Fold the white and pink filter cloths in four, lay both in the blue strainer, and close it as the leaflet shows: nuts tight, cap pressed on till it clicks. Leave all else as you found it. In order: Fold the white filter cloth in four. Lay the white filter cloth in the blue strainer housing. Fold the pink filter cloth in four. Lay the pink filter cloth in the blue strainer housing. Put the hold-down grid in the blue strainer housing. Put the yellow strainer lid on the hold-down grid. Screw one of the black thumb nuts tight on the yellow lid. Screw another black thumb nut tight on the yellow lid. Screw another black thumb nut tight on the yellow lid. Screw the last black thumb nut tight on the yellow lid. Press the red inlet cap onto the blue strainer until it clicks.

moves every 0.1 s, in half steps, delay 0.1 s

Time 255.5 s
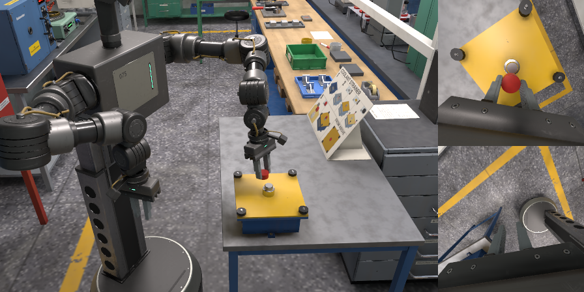C532 R437688454500600500406500533023e394601416 L531701513513598486430499429037e525615580

L529522473
L511522488
L503520499499498497500
L499516502
L499514502
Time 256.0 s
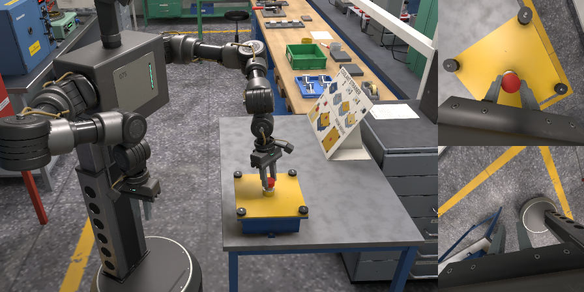C532 R437688454500600500406500533023e394601416 L534706509514598487430500428037e523619576

L500516500
L501516498
L500516500
L499514502
L500514500
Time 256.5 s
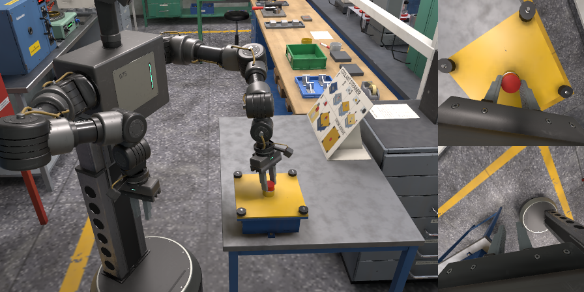C532 R437688454500600500406500533023e394601416 L534709509514598486431500428037e523621576

L500518500
L500520500
L500520500
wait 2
L500510500
L500500500
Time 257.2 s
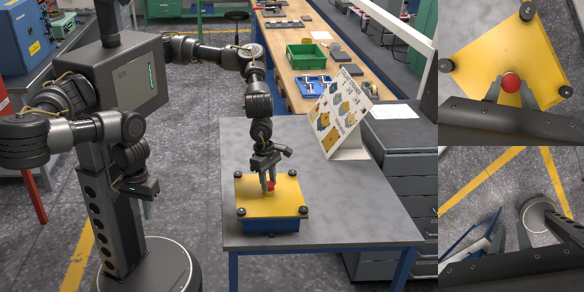C532 R437688454500600500406500533023e394601416 L534709509514598486431500428037e523621576

L500498500
L500496500
hold
hold
hold
L500500500
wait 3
